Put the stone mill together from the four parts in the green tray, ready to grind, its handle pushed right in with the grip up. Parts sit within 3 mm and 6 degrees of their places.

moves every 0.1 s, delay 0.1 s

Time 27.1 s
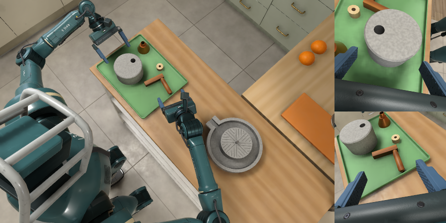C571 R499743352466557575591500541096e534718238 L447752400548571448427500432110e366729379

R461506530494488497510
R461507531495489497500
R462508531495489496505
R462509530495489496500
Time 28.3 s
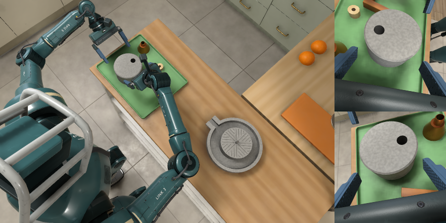C571 R467752378452571552573500568110e513715277 L447752400548571448427500432110e366729379

R499508502 L502508498
R498515504 L504514495
R496517505 L505517494
R495516505 L505516494
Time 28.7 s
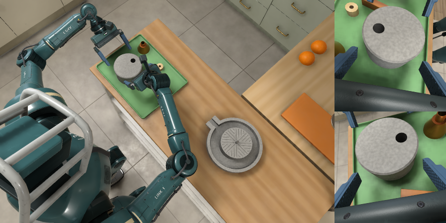C571 R466757379452571552573500568110e511718278 L448757398548571448427500432110e366731378

R495512505 L505512493
R495508506 L506508493
R496504504 L504504496
hold
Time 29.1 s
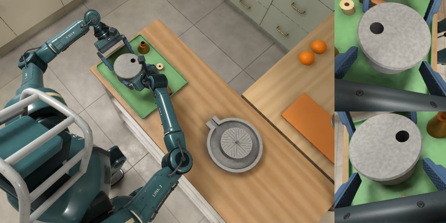C571 R464761382452571552573500568110e508720280 L450761395548571448427500432110e367733376

hold
hold
R499500501 L501500498
R497499502500500500497 L502500497500500500497
R496499503 L503500496
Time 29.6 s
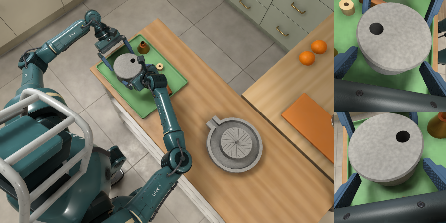C571 R464761382452571552573500568110e507719280 L451761395548571448427500432110e367733376

R496500504500500500492 L503500496500500500493
R495500505 L505500494
R493500507501500501490 L506500493499500499490
R492500508 L507500492
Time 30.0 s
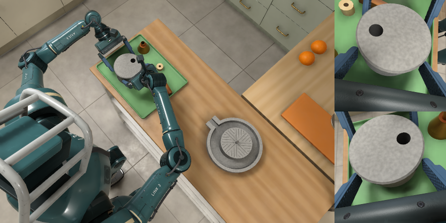C571 R463761382452572551573500568108e507719281 L451761395548572449427500431108e367733376

R491500508501501501500 L508500491
hold
L508500491498501498500
hold
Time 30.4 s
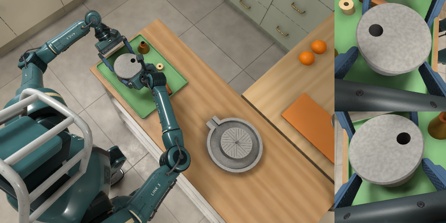C571 R464761382452572550573500569107e506719281 L451761395547573450428500431108e366733377

hold
hold
R492488507 L507491491
R493476507 L507481492
R492462506 L506468492
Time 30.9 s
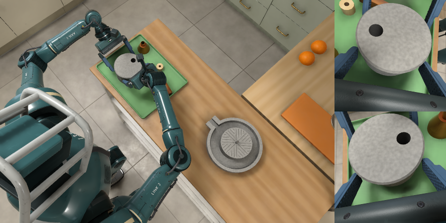C571 R464758382453574549573501569107e507717282 L451758395547573450428499431108e366732377

R492457504 L506462489
R501457498 L515461483e511497506
R511460491 L526464476
R521466484 L535470469
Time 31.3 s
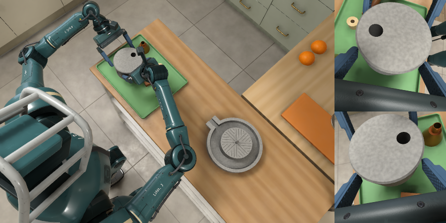C571 R468744379454574549573500568106e513709279 L455744392547573450428499430108e370728381

R526472479 L541476464
R529479477 L543481463
R530481477 L544482462
R529484477 L544484462
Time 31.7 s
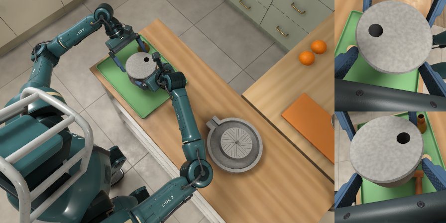C571 R485737367453573550573500568106e525708266 L472738380546574451428498430108e383730384

R530485477 L545485462
R530486476 L545486462
R530487477 L544487462e544510495
R530488476 L545487462
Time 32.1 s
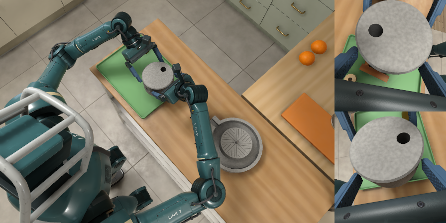C571 R502733354453573550573500568106e532708253 L489735367546574450428498431108e400733383

R530489476 L545488461
R531490476 L545488461
R530490476 L545488462
R530491477 L545488462
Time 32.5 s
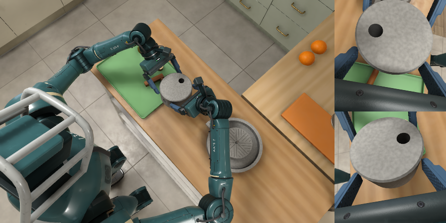C571 R519731341453573551574500568106e536708240 L506733354546574450428498431108e417733380

R530492476 L545489462
R530493477 L544489462
R530493477 L545489462e540496479
R530493477 L545489462e539496476
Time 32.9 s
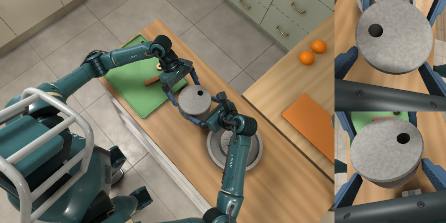C571 R537731328453572551574500568106e538707231 L524732341545574450427498431108e434730374

R530493477 L544490462
R530494476 L545490461
R529495477 L544490462498500495500
R530496478502499502490 L544491463
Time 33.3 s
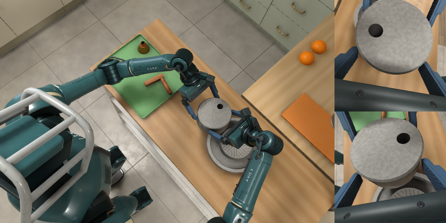C571 R554731315454572551574500567106e539706225 L541732328545574450427498432108e449725364

R530497478 L544492463
R529498478 L544493463
R527499480 L542494465
R520502485 L535497470
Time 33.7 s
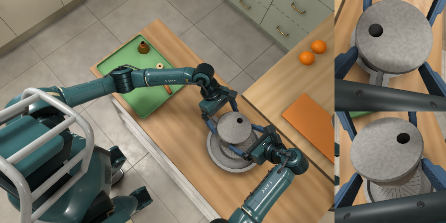C571 R571733302454572551574501567105e539703226 L558734315545574450426498432107e462717351

R510504493 L525498477
R501501500 L515495484
hold
L505488492
